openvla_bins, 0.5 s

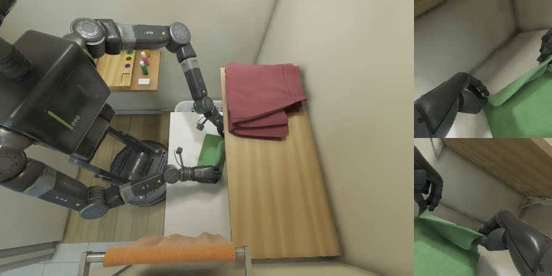R 48 156 911, 59 17 79, 81 -14 -57, 0, tips 16 39 126, 23 51 126, 4 49 126, -13 47 122, -28 49 109. L 96 -1 989, 9 56 82, -94 -23 26, 0, tips 15 -45 122, 24 -58 126, 5 -46 121, -10 -43 56, -22 -42 51. Base. Camera 987, 3 -39 -92

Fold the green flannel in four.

95 126 143 123 144 126 0 128 128 128 128 128 128 128 128 128 128 128 128 128 128 128 102 125 137 144 105 142 0 128 128 128 128 128 128 128 128 128 128 128 128 128 128 128 128 128 128
